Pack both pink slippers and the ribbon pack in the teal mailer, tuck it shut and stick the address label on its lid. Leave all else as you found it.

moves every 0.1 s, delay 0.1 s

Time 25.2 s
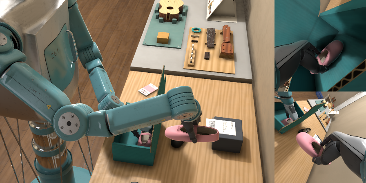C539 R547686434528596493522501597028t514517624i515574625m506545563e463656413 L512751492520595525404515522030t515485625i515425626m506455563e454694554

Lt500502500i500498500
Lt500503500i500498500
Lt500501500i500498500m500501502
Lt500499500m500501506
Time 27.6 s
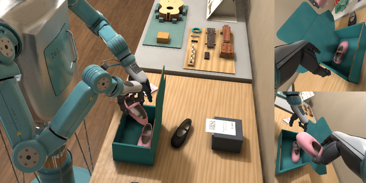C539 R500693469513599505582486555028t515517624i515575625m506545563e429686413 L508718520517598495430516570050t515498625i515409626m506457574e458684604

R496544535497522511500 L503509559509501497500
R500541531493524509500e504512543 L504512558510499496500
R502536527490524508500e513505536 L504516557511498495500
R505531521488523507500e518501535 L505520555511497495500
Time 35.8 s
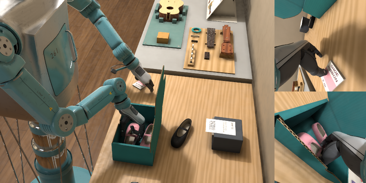C539 R497751492479595476596515478032t515514624i515579626m506543574e440692451 L516754575530590531432498573033t506492623i516432625m506455566e445671625

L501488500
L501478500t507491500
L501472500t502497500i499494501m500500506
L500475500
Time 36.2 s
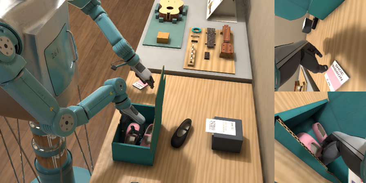C539 R498751492479595476596515478032t515514624i515579626m506543574e440692451 L516747576530591529432499573022t515481624i516431625m506455566e446668627

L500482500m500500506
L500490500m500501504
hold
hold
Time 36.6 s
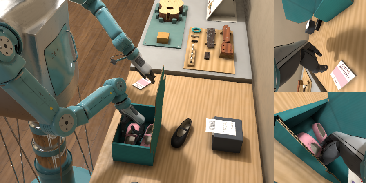C539 R498751492479595476596515478032t515514624i515579626m506543574e440692451 L516741575531591529432500573025t515481624i515426626m506456573e446663630

hold
R501489500 L494498506500498499500t500506500i500495500
R502476500 L487495514499496498500t500511500i500489500
R504464499 L481490521499496499500t500516500i500484500
R505457499 L480489522500497500500t500513500
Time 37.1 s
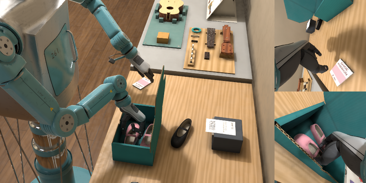C539 R498746492479595476596515478032t515514624i515579626m506543574e441691450 L514740578531591529430501571031t515485624i515421626m506457574e444661632

R505456498504498499500 L485497517501498501500
R504460496509495498500e505497481 L492507511501498501500
R502469493515492497500 L497507506
R502477492520489495500
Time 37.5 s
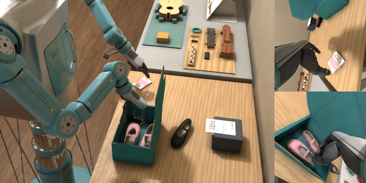C539 R500728492482596481597515482032t515514625i515579626m506543574e443690446 L508738586530591530427501569050t515498624i515409626m506457574e440654636

R501484491523487494500
R500487490524487494500
R500489489524486493500
R499489488524485492500
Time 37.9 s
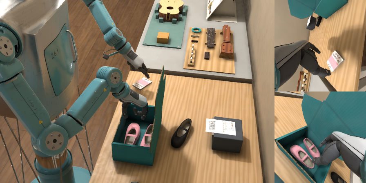C539 R501720489490599510599510504032t515514624i515579626m506543574e436691430 L507739586529591531427501568050t515498624i515409626m506457574e440654637

R498490486523484491500
R497491484522484490500
R495493481520483488500
R492495476516483486500
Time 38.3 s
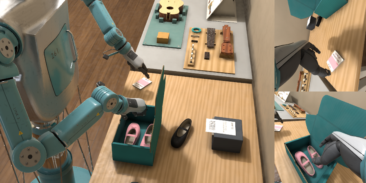C539 R500716484496592540596492527032t515514625i515579626m506543574e424688412 L507739586529591531427501568050t515498624i515409626m506457574e440654636

R487499467506485482500
R481504461495489479500
R478507462486494480500
R479509465480499482500
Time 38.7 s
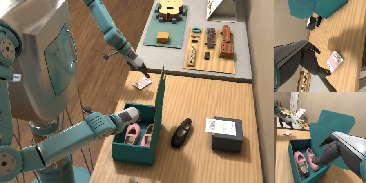C539 R496715471509587548583467545032t515514624i515579626m506543574e414676395 L507739586529591531427500568050t515498624i515409626m506457574e440654636

R480509465476503484500 L500501500
R481508463475504486500
R482506458476504487500
R483502454477502487500
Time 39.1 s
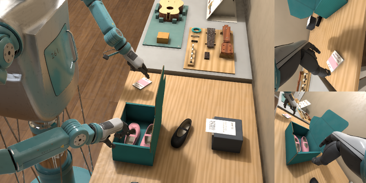C539 R488719455531593519575464555032t515514624i515579626m506543574e398671390 L507739586529591531427501568050t515498624i515409626m506457574e440654636

R486496452483498490500
R490491455490495494500
R495490464495494497500
R498492476498495498500 L500500500
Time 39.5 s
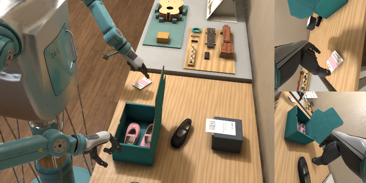C539 R482717435545589497569468565032t515514624i515579626m506543574e387658384 L507739586529591531427501568050t515498624i515409626m506457574e440654636

R499495487
hold
hold
hold
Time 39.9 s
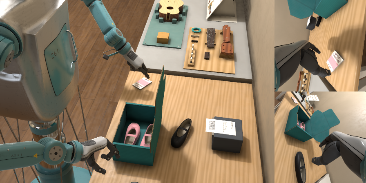C539 R482715428547588498565468569032t515514624i515579626m506543574e389648380 L507739586529591531427500568050t515498624i515409626m506457574e440654636

L501511501
L502522502t500497500i500502500
L502525503t500496500
L502522503t500493500i500505500m500500497
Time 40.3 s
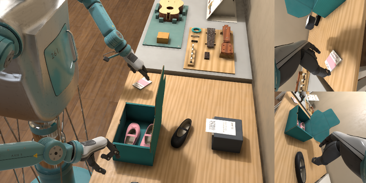C539 R482715428547588497565468569032t515514624i515579626m506543574e389649380 L508744586529591531427500568050t515498624i515409626m506457574e439657635

L502518502t500498500i501500500m500500501
L502516502i500501500m500500501
L502515502t500502500i500499500
L501514501
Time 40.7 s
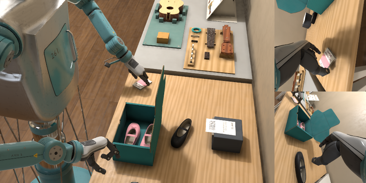C539 R482715428547588497565468569032t515514624i515579626m506543574e389649380 L508752587529591531427500568044t515493624i515412626m506457574e438663632

L501508500
L500505501500501501500t501496500i500502500
Lt501490500i500507500
Lt501487500i501511500
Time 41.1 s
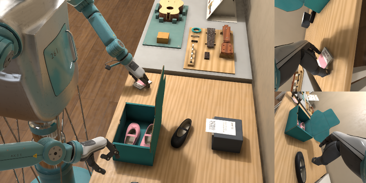C539 R482715428547588498565467569032t515514624i515579626m506543574e389649380 L509754587530591531427500569046t514496624i514412625m506457574e438666631

Lt502487500i501512500
Lt502499500i501504500
Lt503496500i502504500m500500499
L498503502t503494500i502506500m500500497
L498495502
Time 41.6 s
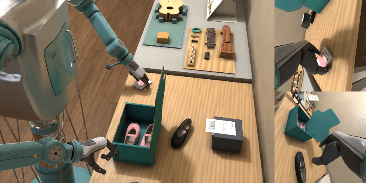C539 R482715428547588498565468569032t515514624i515579626m506543574e389649380 L509754587530591530428501569035t513487624i514418625m506457574e438666631

L498486501t502494500m500500497
L500475500t500494500i500506500m500500497e507480510
L500471500e508476511
L500475500m500500497e506479509
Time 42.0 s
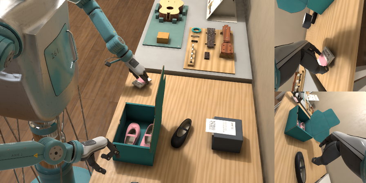C539 R482715428547588497565468569032t515514624i515579626m506543574e389649380 L509749588529591530428500569032t515486624i515420626m506457570e439661633

L500481500
L500489500i501506499m500500497
hold
hold
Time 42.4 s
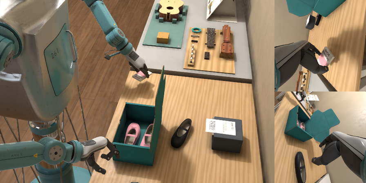C539 R482715428547588497565468569032t515514625i515579626m506543574e389649380 L509741588529591530428500569032t515486624i515420626m506456567e441654636

hold
hold
L500491495501502499500
L500480487502505498500
